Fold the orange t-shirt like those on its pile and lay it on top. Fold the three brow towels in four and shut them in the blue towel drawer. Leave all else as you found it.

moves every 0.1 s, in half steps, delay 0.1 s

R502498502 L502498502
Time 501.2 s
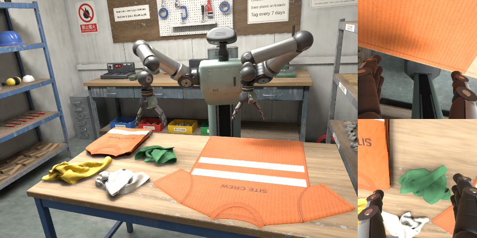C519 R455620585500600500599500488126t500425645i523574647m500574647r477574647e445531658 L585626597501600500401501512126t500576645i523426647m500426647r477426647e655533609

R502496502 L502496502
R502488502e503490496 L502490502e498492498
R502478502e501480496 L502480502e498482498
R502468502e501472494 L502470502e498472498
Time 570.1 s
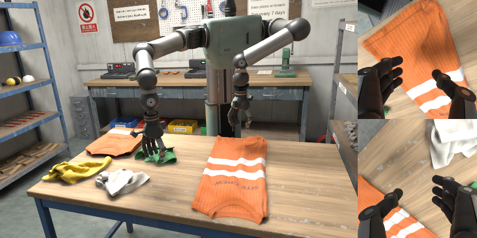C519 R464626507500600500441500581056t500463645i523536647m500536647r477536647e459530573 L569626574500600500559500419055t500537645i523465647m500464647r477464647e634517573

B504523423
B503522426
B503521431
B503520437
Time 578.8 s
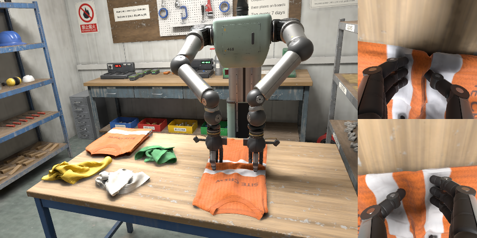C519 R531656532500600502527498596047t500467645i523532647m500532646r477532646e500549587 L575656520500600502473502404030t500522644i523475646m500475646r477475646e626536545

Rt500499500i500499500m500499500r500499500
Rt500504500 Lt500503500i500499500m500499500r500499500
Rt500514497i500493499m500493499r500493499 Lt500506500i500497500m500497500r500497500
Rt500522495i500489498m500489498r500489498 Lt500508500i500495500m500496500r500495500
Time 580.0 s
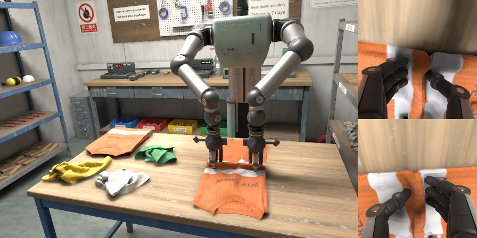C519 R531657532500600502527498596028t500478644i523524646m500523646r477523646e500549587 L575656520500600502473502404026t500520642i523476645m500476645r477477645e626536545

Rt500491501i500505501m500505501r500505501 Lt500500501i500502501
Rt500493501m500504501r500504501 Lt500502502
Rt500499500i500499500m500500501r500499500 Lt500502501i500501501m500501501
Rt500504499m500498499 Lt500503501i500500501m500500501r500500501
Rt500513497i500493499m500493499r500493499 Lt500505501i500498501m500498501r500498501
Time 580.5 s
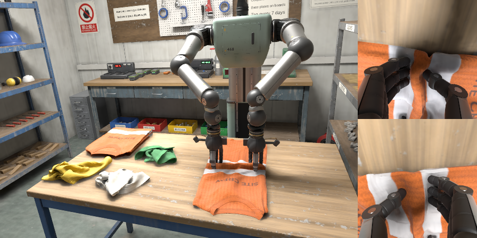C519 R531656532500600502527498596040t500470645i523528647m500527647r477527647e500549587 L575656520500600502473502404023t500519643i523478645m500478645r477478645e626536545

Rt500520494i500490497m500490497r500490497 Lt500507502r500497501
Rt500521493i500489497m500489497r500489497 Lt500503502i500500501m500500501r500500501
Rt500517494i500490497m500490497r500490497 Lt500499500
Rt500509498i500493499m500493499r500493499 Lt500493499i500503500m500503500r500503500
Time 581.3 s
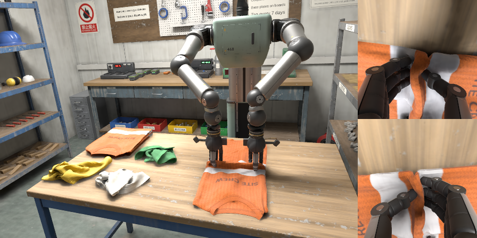C519 R531657532500600502527498596007t500491640i523514644m500515645r477514644e500549588 L575656520500600502473502404016t500515642i523481645m500481645r477481645e626536545

Rt500502500i500498500m500496500r500497500 Lt500489496i500507499m500508499r500508499
Rt500507498i500495499m500493499r500495499 Lt500491496i500506499m500507499r500507499
Rt500512495i500493498m500491497r500492498 Lt500490496i500506499m500508499
Rt500512495i500493498m500491497r500492498 Li500506499m500508498r500506498
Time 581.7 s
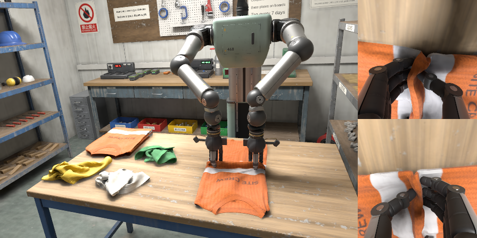C519 R531657532500600502527498596007t500490641i523513644m500514645r477513645e500549588 L575656520500600502473502404006t500508641i523486644m500485645r477487644e626536545

Ri500493498m500491497 Lt500489496i500506499m500508498
Rt500511495r500494498 Lt500489495m500509498r500506498
Rm500490497 Li500506499
Ri500495499 Lt500488494i500507498r500507498
Lm500510497
Rr500494498 Lr500507498
Ri500495498
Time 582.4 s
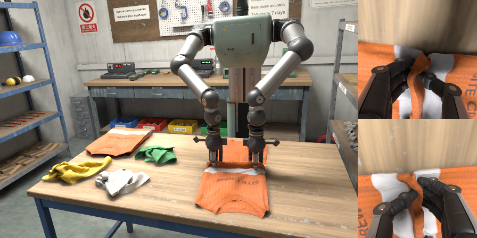C519 R531657532500600502527498596003t500492641i523508644m500513646r477508644e500549587 L575656520500600502473502404005t500508641i523488645m500485645r477489645e626536545

Rt500512495
Rm500489497
R500498502i500494498 L502502500
R500492500498500502500r500494498 L500496498498500500500
R499486496496500501500t500513494 L501488494496500499500
R497480493i500494498m500488496r500494498 L499480492496500501500
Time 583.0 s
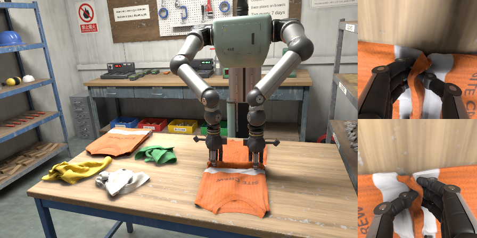C519 R531656532500600501526499596003t500493642i523507644m500513647r477508644e499549588 L575656519500600501473501404005t500508641i523489645m500485646r477489645e626535545

R497476493498502500500r500494498 L497476491496500501500i500506498
R497472491496500501500m500487495 L497474491496500501500r500506498
R497470491496500501500t500513493i500495498r500494498 L497470491
R496470489i500495498 L498468489498500502500m500510497
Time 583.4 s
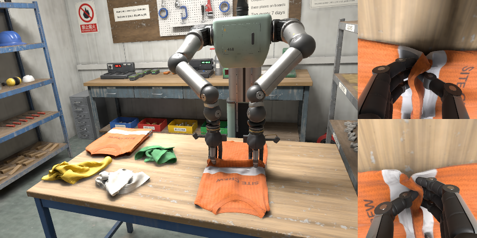C519 R530651529499600498527502596003t500493642i523506644m500513647r477506644e497546588 L575651517499600498473498404005t500508641i523490645m500485646r477490645e627532544

R496468489498500502500 L498468487496500501500t500487494
R496466487496500501500i500495498r500494498 L496466487r500506498
R496464487496500501500 L496464487498500502500i500506498
R496464489 L496464487496500501500m500511497
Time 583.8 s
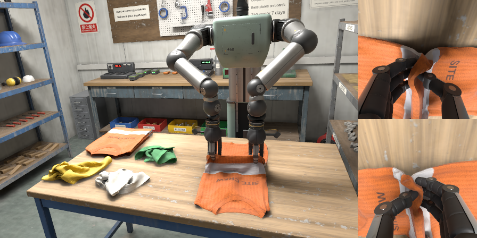C519 R529644526499600496527504596003t500493642i523506644m500513647r477506645e496542587 L574644514499600496473496404005t500508642i523490645m500485646r477490645e629528543

R496464489498500502500m500486495 L498464487r500507498
R496462487496500501500 L498462489498500500500
R498462489496500501500t500514493 L496462487496500501500t500486493i500506498m500511496
R496460487496500501500 L496460487494500501500r500507497
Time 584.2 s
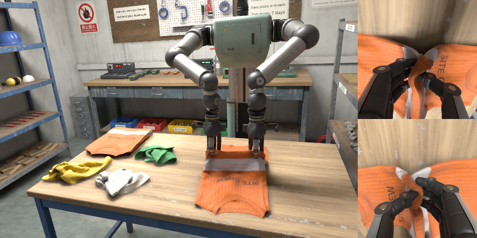C519 R528636523498600493527507596002t500493642i523505644m500513647r477505645e495538586 L573636511498600494473494404005t500508642i523490645m500486646r477490645e630523543

R496458487494500501500 L497458485494500501500i500507498m500512496
R495456485494500501500 L497456485493500503500
R493452484493500503500 L495452483493500503500r500507497
R495450485493500503500 L495450483494500501500e498468502
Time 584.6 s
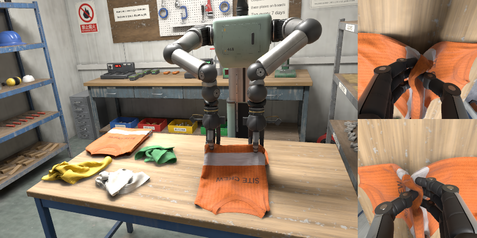C519 R527627519497599489527511596002t500493642i523505644m500513647r477505645e493533586 L572627507497599489473488404004t500508642i523491645m500486646r477491645e632518542

R495446483493500503500 L495446483494500501500e493468503
R495446483494500501500 L495446483493500503500e502470502
R497446485494500501500e503466494 L497448483493498503500t500485493
R497446485493500503500i500495499e502456498 L497444485494500501500
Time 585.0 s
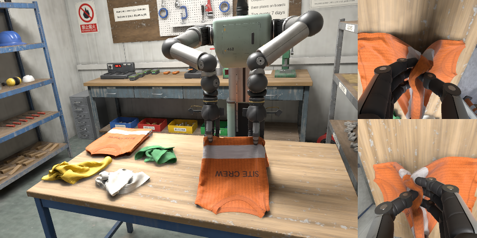C519 R526616515496599485526516595002t500493642i523505644m500513647r477505645e492527586 L570616502495599484473484405004t500508642i523492645m500486646r477491645e633510543

R496446487493500503500e503456496 L496446489494500501500e496488501
R497446491494500501500i500495498e502462498 L498446489493500503500r500507497e503472505
R497444491494500501500e500458500 L499446492493500503500i500506497m500513495e503464507
R499448496493500503500t500514493m500485495r500494498e500458502 L501446496494500501500t500485492r500508497e505474505
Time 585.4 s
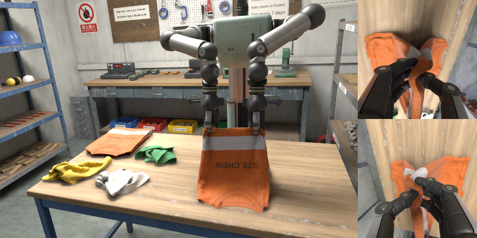C519 R525604511494598480526521594002t500493642i523505644m500513647r477505645e491518586 L570605499494598479474479406004t500507643i523492645m500486647r477491645e634504543

R500448500493500503500i500495498e499462504 L500448500494500501500e509480504
R501448504494500501500r500494497e499458506 L502448502494500501500i500506498e507474505
R501448506496500501500t500515492m500485494e501454506 L501448506496500501500e507472507
R503446509496500501500i500495498e503450509 L503444509496500501500e509472508
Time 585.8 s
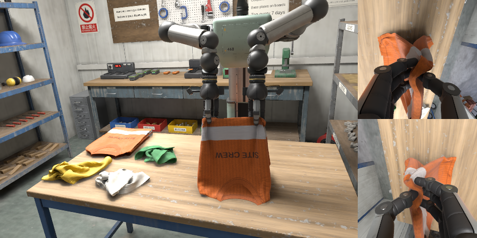C519 R525594511493597475526526593002t500493642i523504644m500513648r477504645e490508587 L569594498493597475474474407004t500507643i523492645m500486646r477492645e637497545

R502442511496502501500e504446511 L502442511496500501500e511470508
R504442513496500501500e506442513 L504442513496500501500
R503440515496500501500e504452513 L504440513496500501500
R503442515496500501500e499462514 L504442513496500501500
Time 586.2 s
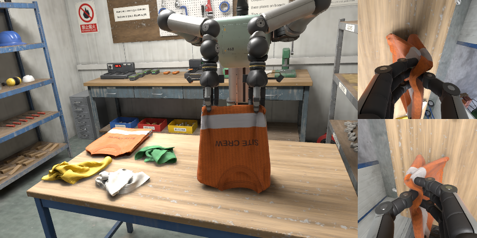C519 R525581512492596472525529592002t500493642i523504644m500513648r477504644e490496590 L570582500492596472474471408004t500507643i523492645m500486646r477492645e640490547

R503444515496500501500e503458515 L505444515496500501500
R503446515496500501500e505456517 L505446515496500501500
R503448515496500501500 L503448515496500501500
R503450515496500501500 L504452513496500501500
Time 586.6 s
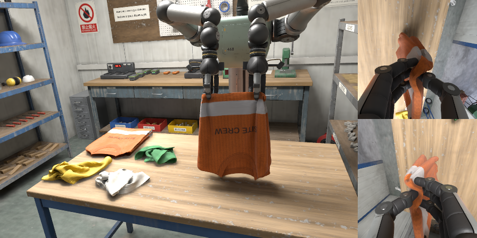C519 R526570515491595469525532591002t500494642i523504644m500513648r477504644e489486595 L571570503491595469474468409004t500507643i523493645m500486646r477492645e644483549

R504456513496500501500e508466514 L504456513496500501500
R504462513496500501500e509462516 L504460513496498501500
R504468511496500501500e506474513 L504466511496500501500
R502474511496500501500 L503474509496500501500
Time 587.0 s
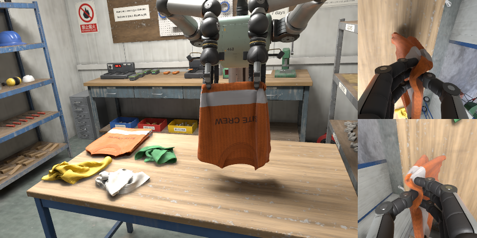C519 R527561517490593466525536590002t500494642i523504644m500513648r477504644e489478599 L571561505490594466475465410004t500507643i523493645m500486646r477492645e646478552

R501482506 L501482506496500501500
R499490504
R500496502
hold
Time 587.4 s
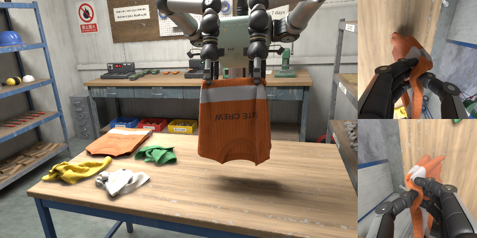C519 R527558518490593464525537590002t500494642i523504644m500513648r477504644e489476601 L571558506490593464475463411004t500507643i523493645m500486646r477492645e648477553

hold
hold
hold
hold
hold
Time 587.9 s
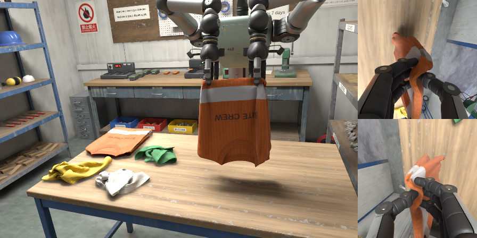C519 R527558518490593464525537590002t500494642i523504644m500513648r477504644e489476601 L571558505490593464475463411004t500507643i523493645m500486646r477492645e647477553

hold
hold
hold
R501498504498500500500
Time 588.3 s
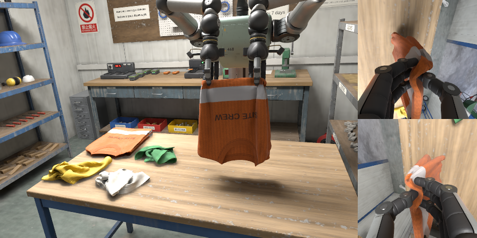C519 R527558518490593464525537590002t500494642i523504644m500513648r477504644e489476601 L571558505490593464475463411004t500507643i523493645m500486646r477492645e647477553

hold
hold
R500498502
hold
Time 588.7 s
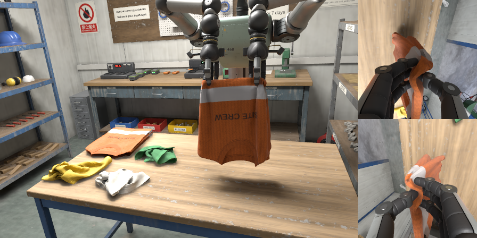C519 R527558518490593464525538589002t500494642i523504644m500513648r477504644e489476601 L571558505490593464475463411004t500507643i523493645m500486646r477492645e647477553

hold
hold
hold
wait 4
R495496493 L497494493
